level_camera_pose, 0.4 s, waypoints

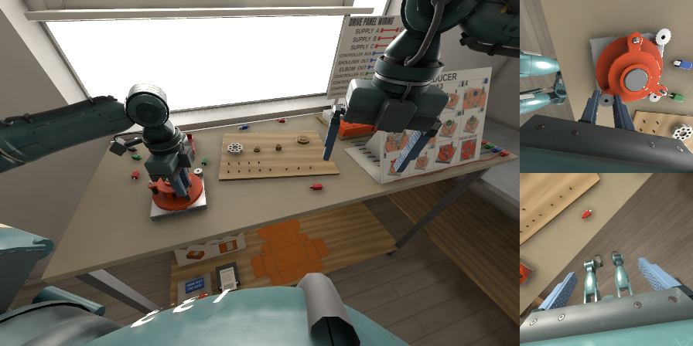R 181 207 260, 0 100 0, 97 0 -26, 110. L -190 344 319, 0 100 1, 3 -1 100, 24. Base. Camera 426, 0 68 73, 100 0 0
R545552315500600500597500474110 L452586330500600501503499600024 B500500500

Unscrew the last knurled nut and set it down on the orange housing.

L452586330500600501427500569019
